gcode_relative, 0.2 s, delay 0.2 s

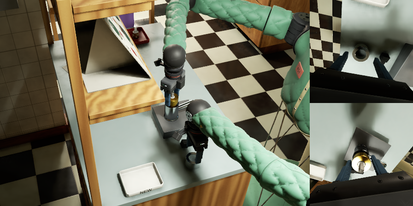R 697 -4 143, 0 0 -100, -66 -75 0, 57. L 650 222 68, 0 1 -100, 17 -99 0, 76. Base. Camera 933 1125 1185, -11 -72 -68, -99 14 1

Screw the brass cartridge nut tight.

T1 G91 G1 X-0.1 Y0.2 Z0.4 A0.2 B0.1 C23.5 S56.5
